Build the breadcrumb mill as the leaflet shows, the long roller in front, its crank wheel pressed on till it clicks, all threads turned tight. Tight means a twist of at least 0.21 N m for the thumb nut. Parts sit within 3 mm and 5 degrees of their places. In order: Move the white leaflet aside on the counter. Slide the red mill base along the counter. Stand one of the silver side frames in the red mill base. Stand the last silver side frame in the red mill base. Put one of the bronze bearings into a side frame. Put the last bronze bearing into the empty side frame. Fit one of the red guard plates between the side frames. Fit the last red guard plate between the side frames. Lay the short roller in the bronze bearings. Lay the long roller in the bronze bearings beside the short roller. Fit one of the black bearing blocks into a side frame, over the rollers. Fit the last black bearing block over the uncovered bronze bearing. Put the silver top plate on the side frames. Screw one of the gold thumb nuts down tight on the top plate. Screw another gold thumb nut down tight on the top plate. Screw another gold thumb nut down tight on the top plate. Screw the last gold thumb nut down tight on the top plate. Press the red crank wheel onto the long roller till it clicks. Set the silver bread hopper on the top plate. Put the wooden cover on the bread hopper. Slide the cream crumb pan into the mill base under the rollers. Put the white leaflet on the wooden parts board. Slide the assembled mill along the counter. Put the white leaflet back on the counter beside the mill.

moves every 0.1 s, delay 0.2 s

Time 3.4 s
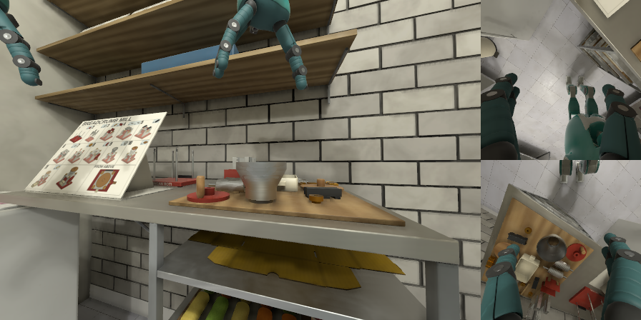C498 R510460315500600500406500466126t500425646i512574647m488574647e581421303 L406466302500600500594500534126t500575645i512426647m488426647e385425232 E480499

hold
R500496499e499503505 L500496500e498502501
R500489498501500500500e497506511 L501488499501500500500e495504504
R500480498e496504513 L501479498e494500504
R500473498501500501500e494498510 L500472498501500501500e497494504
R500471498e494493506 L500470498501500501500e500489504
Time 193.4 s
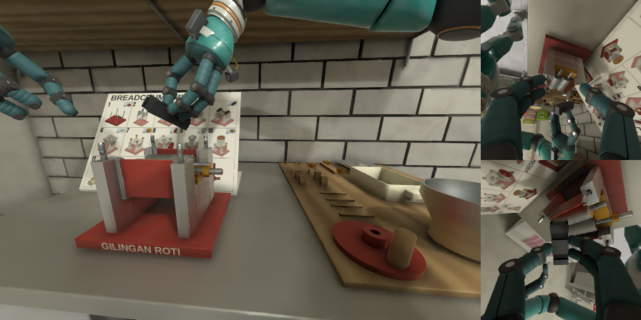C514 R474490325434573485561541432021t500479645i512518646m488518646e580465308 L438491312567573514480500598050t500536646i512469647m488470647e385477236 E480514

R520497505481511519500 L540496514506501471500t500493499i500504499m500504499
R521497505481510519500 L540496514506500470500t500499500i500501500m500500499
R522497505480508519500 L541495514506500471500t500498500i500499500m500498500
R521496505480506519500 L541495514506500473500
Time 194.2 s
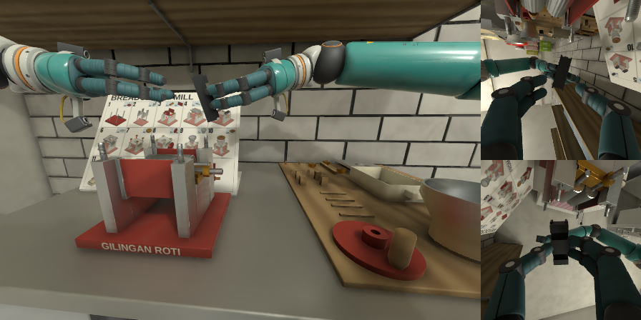C514 R493485329403517480523515404021t500479645i512518646m488518646e606489295 L471485324598504519481500598044t500532645i512470646m488470647e400506243 E480514

R514498503490500509500 L508500502501500496500
R510499503493500506500
R505499501496500503500 L500500500
hold
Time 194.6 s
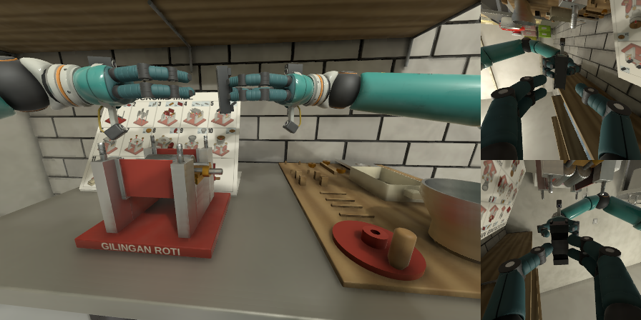C514 R499484331402501480520503402021t500479645i512518646m488518646e609496291 L476485325598497519481500598044t500531645i512470646m488470647e404509244 E480514

R500500500
hold
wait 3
L508500501
L517501502
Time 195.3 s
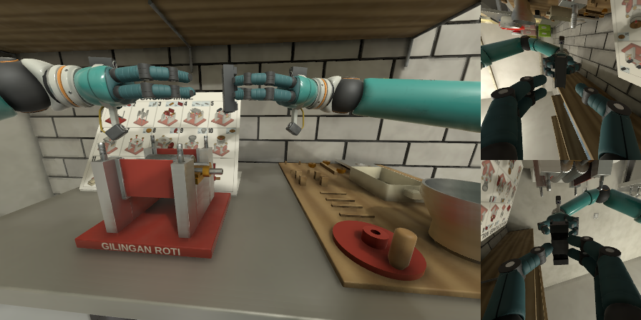C514 R500484331402499480520501402021t500479645i512518646m488518646e609497291 L476485325598497519481500598044t500531645i512470646m488470647e404509245 E480514

L523501503499499500500
Ri500494499m500491496 L523500504
L522500504
L519499504
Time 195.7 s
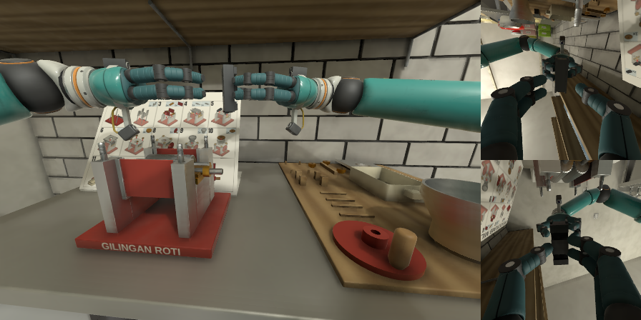C514 R500484331402499480520501402021t500480645i512518646m488518646e609497291 L484485327598498519481501598044t500531645i512470646m488470647e407510247 E480514

L514499503
L511500502
L506501501
L502500501
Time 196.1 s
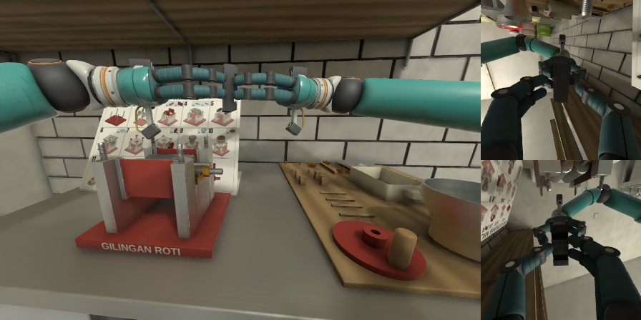C514 R500484331402499480520501402021t500480645i512518647m488518646e609497291 L490485328598498519481501598044t500531645i512470646m488470647e411509249 E480514

hold
hold
Lt500496500i500504500m500504500
Ri500492498 Lt500495500i500505500m500505500
Lm500505500
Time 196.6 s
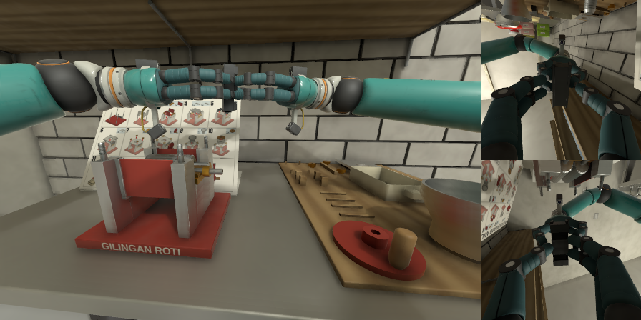C514 R500484331402499480520501402021t500480645i512518647m488518646e609497291 L492485328598498519481501598041t500530645i512472646m488471647e411509249 E480514

Lt500495500i500504500m500505500
Lt500495500i500504500m500505500
Lt500495500i500504500m500505500
Lt500495500i500504500m500505500
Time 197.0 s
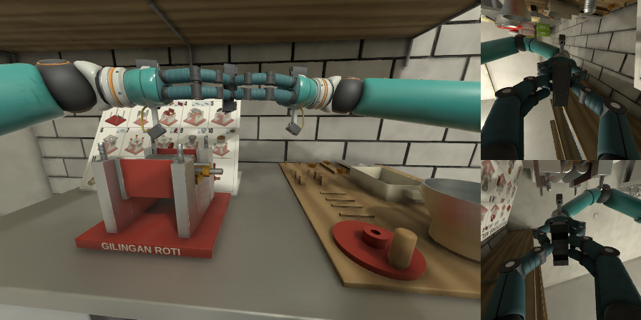C514 R500484331402499480520501402021t500479645i512518647m488518646e609497291 L492485328598498519481501598030t500524645i512477646m488477647e411509249 E480514

Lt500495500i500504500m500505500
Lt500495500i500504500m500505500
Lt500499500i500499500m500501500
Lt500496498i500503499m500504498
Lt500492496i500506498m500507497
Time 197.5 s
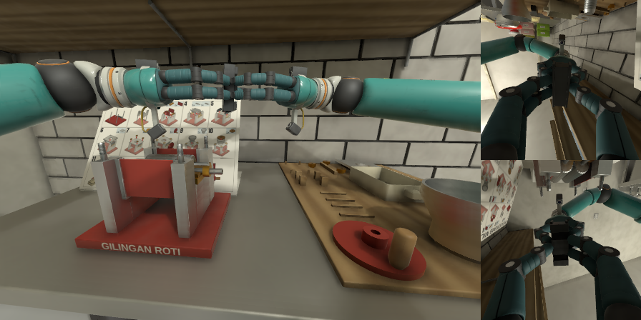C514 R500484331402499480520501402021t500479645i512518647m488518646e609497291 L492485328598498520481501598023t500520646i512480646m488481647e411509249 E480514

Lt500489496i500508498m500509497
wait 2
Rt500505499i500496499m500496499 Lt500485494i500510496m500511496
R501500500t500499500i500500501m500499500 Li500511496m500512496
Rt500498500i500502500m500501500 Lt500484494
R502500500t500498500i500503500m500503500 Lm500513496
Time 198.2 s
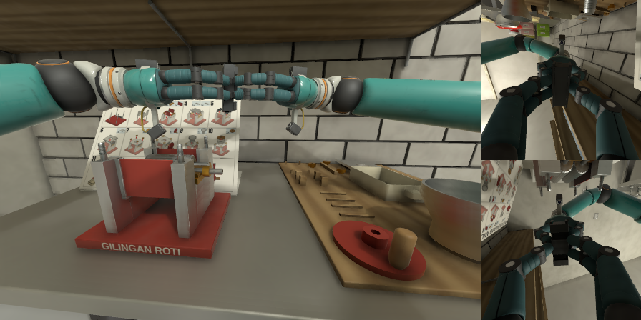C514 R500484331402499480520501402023t500479645i512518647m488518646e609497291 L492485328598498519481501598021t500519645i512481646m488481646e411509249 E480514

R502500501t500497499i500504499m500504499
R502500501t500493500i500510500m500508500
R505500501t500493500m500509500
R509500502i500507500
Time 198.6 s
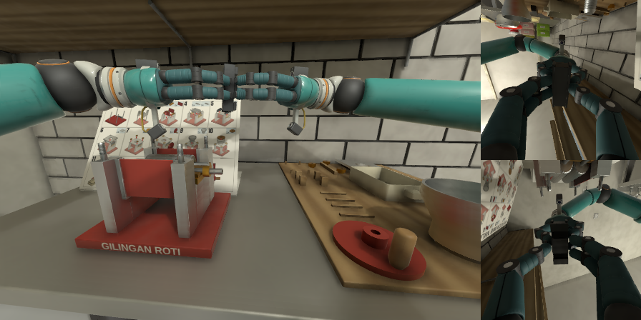C514 R501484331402499480520501402031t500475645i512523647m488522646e609497291 L492485328598498519481501598021t500519645i512481646m488481646e411509249 E480514

R514500503
R519501503 L499500499
R521502499499502493500 L493502498501500501500
R521503494498504486500m500501500 L486504497503500503500
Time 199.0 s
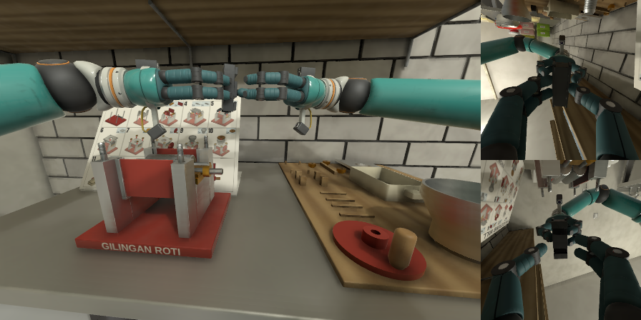C514 R507484332402500480520501402042t500470645i512530647m488529646e612496289 L491485328598498519481501598021t500519645i512481646m488481646e411509249 E480514

R517504489497506480500 L483504496507501508500
R512506486497507477500 L484504496511502514500
R509505485497508475500 L485503496514503519500
R508505486497509475500 L485503496516504521500
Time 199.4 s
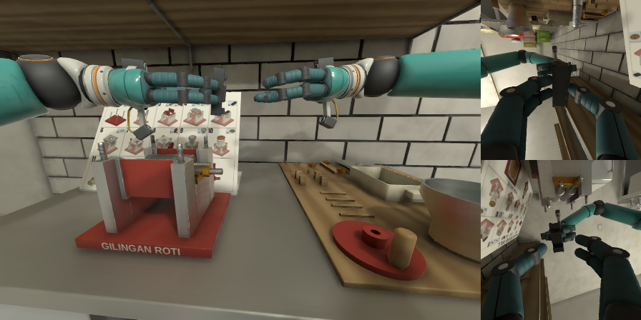C514 R514487327405528489509492401043t500470645i512530647m488530646e622480283 L484487326598510518483486598021t500519645i512481646m488481646e406506248 E480514

R508505486498510476500 L485503497516506522500
R507505486498511476500 L486503497516507523500
R507505486498511475500 L487502497516508523500
R507505486499512476500 L489502497515510522500
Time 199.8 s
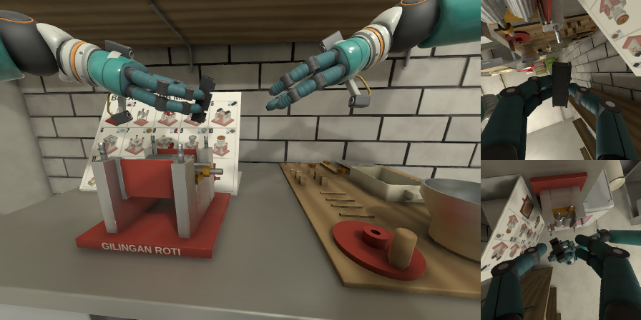C514 R517489322420559501490488401043t500470645i512530647m488530646e625462279 L478489325591537516501459591021t500519645i512481646m488481646e402495249 E480514

R507505486499512477500 L489502498514512522500
R507505486500512478500 L489502498514513522500
R506505487500511481500 L489502498513514521500
R505505488500510484500 L489502497512515521500
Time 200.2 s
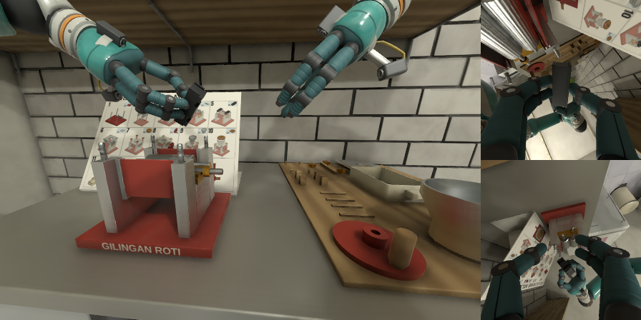C514 R520492315444582512470494405043t500470645i512530647m488530646e622456280 L473491324578562511532446578021t500519645i512481646m488481647e401484252 E480514

R504505491500507488500 L489502497511516521500
R503504493501505492500 L490502498510517520500
R502503496 L490502498509518520500
L490503497508519520500
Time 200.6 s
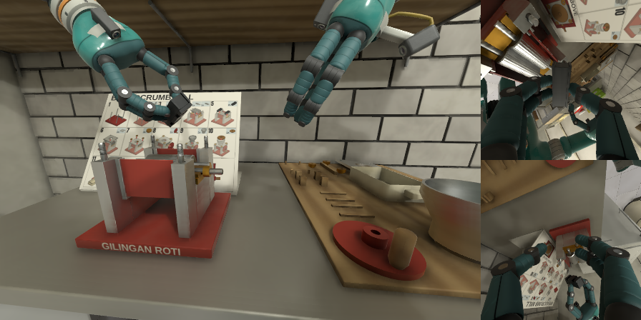C514 R522495312458589518460500408043t500470645i512530647m488530646e618454284 L468493322558581506565449557021t500519645i512481646m488481647e404475255 E480514

R500500499499500499500 L490503497506519520500
L489503497505520520500
L489503497504521519500
L489504497502522518500
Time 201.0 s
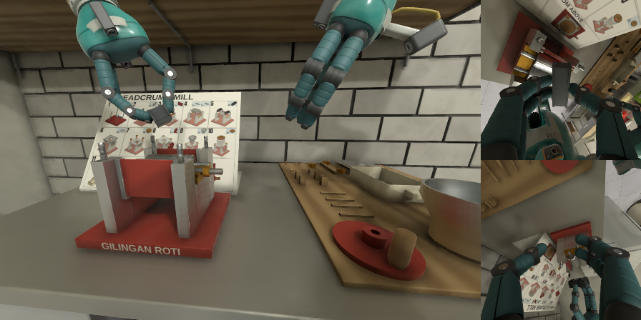C514 R522495312459590517460499408043t500470645i512530647m488530646e618454285 L463494321536593502587465534021t500519645i512481646m488481647e409466258 E480514

L489505497501521518500e512479504
L489507497500520517500e510475501
L489508498499517514500e508479500
L491510498498513511500e507487501
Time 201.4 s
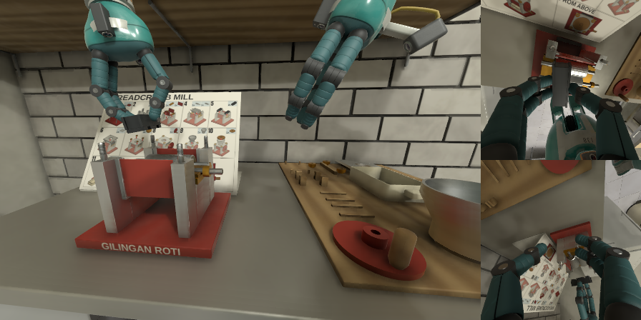C514 R522495312459590517460499408043t500470645i512530647m488530646e618454285 L458497320510599497599490503021t500519645i512481646m488481647e414458260 E480514

L494512498499508507500e502496501
L496511499500504503500
L498507500
L500503500500501500500
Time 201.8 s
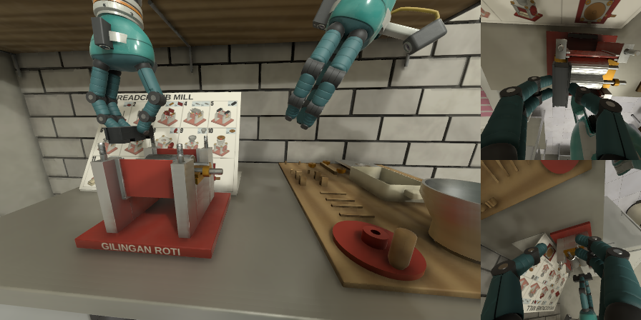C514 R522495312459590517460499408043t500470645i512530647m488530646e618454285 L454502319498600494599501489021t500519645i512481646m488481647e415455260 E480514

hold
hold
hold
hold
hold
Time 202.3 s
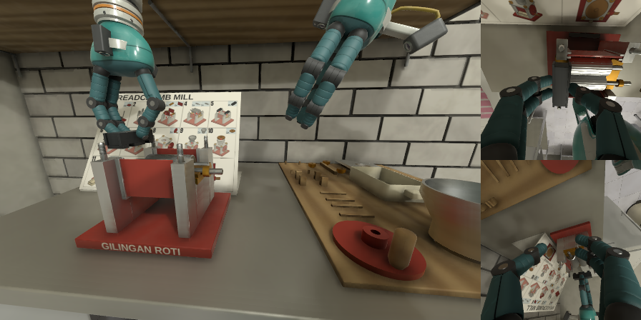C514 R522495312459590517460499408043t500470645i512530647m488530646e618454285 L455502319498600494599501489021t500519645i512481646m488481647e415456260 E480514

L499500500501500497500
L497502500502500492500
L495503500503500489500
L494503500503501487500
L495503500502501490500
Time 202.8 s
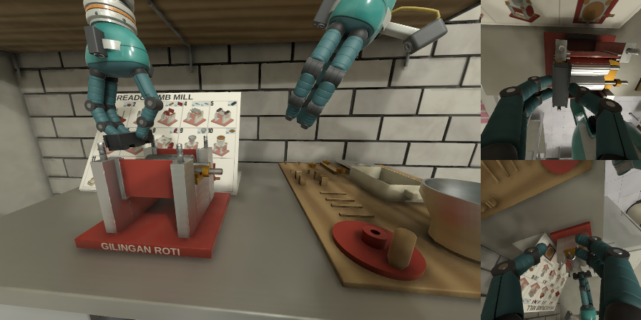C514 R522495312459590517460499408043t500470645i512530647m488530646e618454285 L454503319508600497599492489021t500519645i512481646m488481647e410458258 E480514

L498505500
L501504500
L501503500
L500502499
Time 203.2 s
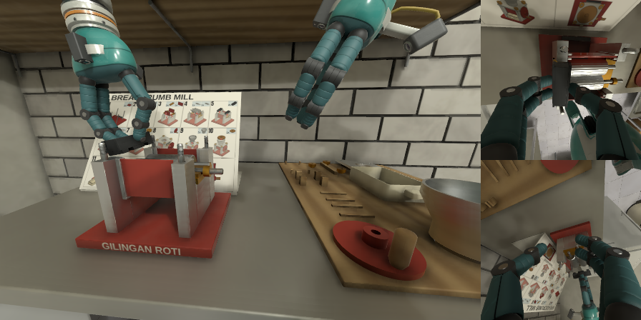C514 R522495312459590517460499408043t500470645i512530647m488530646e618454285 L453505319517599499598483487021t500519645i512481646m488481647e406461256 E480514

L499501498i500510497m500514495
L499501498499500500500
L500501500497500500500
L500502501495500500500
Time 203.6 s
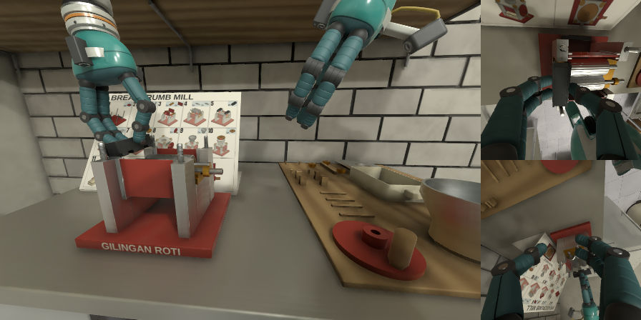C514 R522495312459590517460499408043t500470645i512530647m488530646e618454285 L453505319517599498598483488021t500519645i512481646m488482646e406461256 E480514

L501504501494500500500
R500500500 L500504501496500500500
L500503501
L500502501
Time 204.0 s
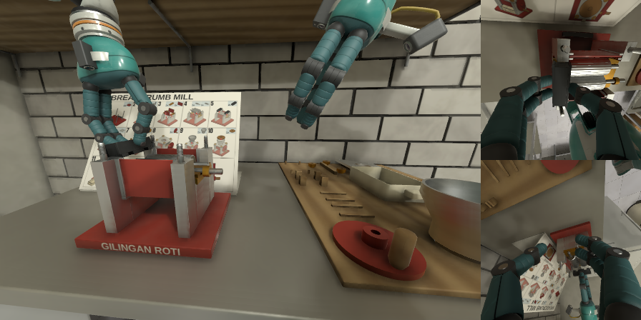C514 R522495312459590517460499408043t500470645i512530647m488530646e618454285 L453507319517598491598482489021t500519645i512481646m488481646e410462258 E480514

L502501500
L503500500500500503500
L504500500500500508500
L504501500501500512500
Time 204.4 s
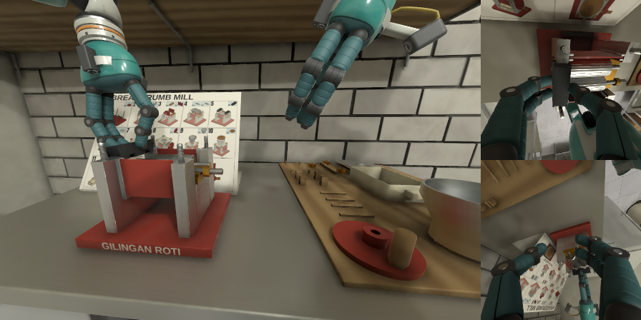C514 R522495312459590517460499408043t500470645i512530647m488530646e618454285 L453507319515598491598484489021t500519645i512481646m488481646e410462259 E480514

L504501500502500513500
L502503500501500510500
L501504500500500505500
L499505500
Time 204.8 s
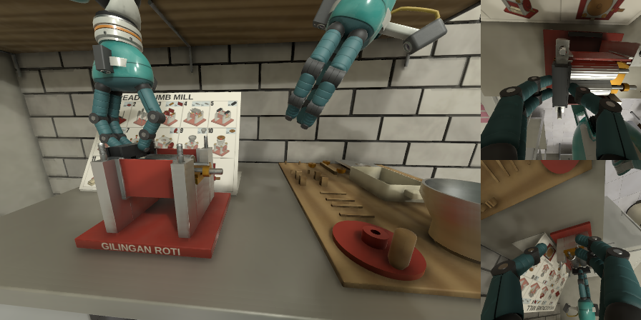C514 R522495312459590517460499408043t500470645i512530647m488530646e617454285 L454508319498600493599501489021t500519645i512481646m488481646e415459261 E480514

L499504500
L500504500
L500505500
L500505500
